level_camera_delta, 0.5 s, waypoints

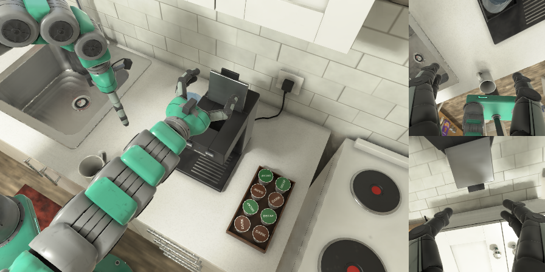R 11 529 456, 49 20 85, -84 -16 52, 89, tips 0 -53 145, 12 54 147, -12 52 147. L -272 692 543, 0 100 0, 51 0 -86, 126, tips 0 75 145, 12 -74 147, -12 -74 147. Camera 943, -1 85 53, 100 2 0

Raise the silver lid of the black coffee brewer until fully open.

R482500468499499501502t500499500i500499500m500501500 L500500500500500500500
